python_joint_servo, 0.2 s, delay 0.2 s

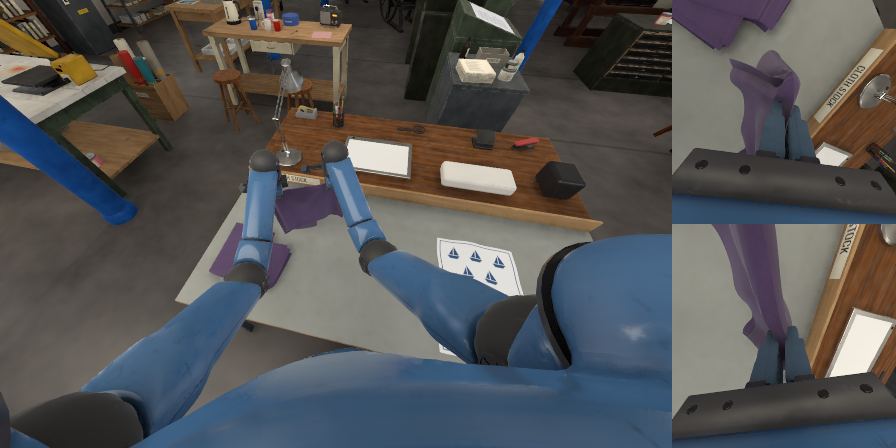R joints -10 38 77 -3 -93 97, 710 -111 1134, 38 2 -93, 92 5 38, 11. L joints -14 38 77 -6 -95 -74, 700 85 1134, 35 1 -94, 93 5 35, 7. Torso joints 840. Base. Head -11 55. Camera 102 -14 1755, 56 -11 -82, -20 -98 0
right.servo_j([-0.182, 0.659, 1.350, -0.049, -1.622, 1.688])
right.gripper.move(0.011)
left.servo_j([-0.242, 0.670, 1.338, -0.098, -1.661, -1.299])
left.gripper.move(0.007)
torso.move(0.840)
base.move(0.000, 0.000, 0.000)
head.move(-0.197, 0.962)

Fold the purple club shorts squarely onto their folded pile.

right.servo_j([-0.211, 0.658, 1.353, -0.076, -1.631, 1.759])
right.gripper.move(0.006)
left.servo_j([-0.213, 0.659, 1.353, -0.078, -1.634, -1.375])
left.gripper.move(0.005)
